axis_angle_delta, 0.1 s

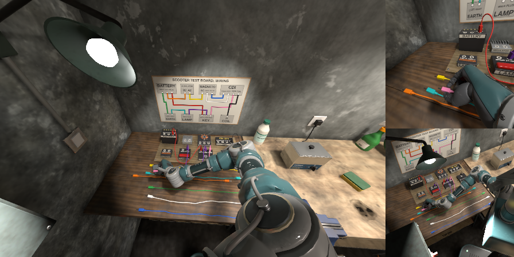R 574 -150 16, 45 50 -74, 75 -66 1, 5, tips 14 33 124, 16 61 125, 6 44 74, -10 40 66, -21 39 60. Base. Camera 119 -57 717, 58 -47 -66, -63 -77 0

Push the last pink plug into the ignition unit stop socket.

position: 0.0 0.0 0.0; rotation: -0.79 -0.22 0.57 0.1; gripper: 0.6; thumb: -0.3 -0.1 0.0; index: -0.1 0.0 0.0; middle: 0.0 -0.1 -0.1; ring: 0.0 0.0 0.0; little: 0.0 0.0 0.0
base: 0.0 0.0 0.0
